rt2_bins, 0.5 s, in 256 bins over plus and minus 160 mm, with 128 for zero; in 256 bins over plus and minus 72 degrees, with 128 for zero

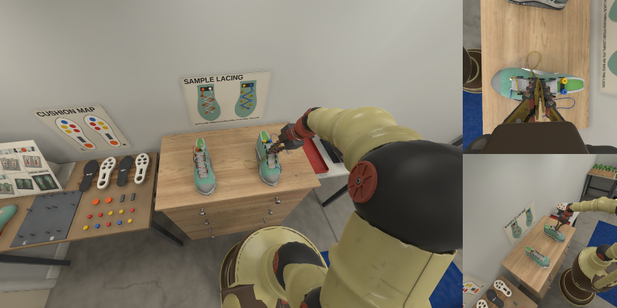R 487 -81 1081, 29 26 -92, 95 4 31, 1. Camera 43 187 1728, 57 -9 -82, -16 -99 0

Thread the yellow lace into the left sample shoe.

0 129 125 127 128 128 128 255
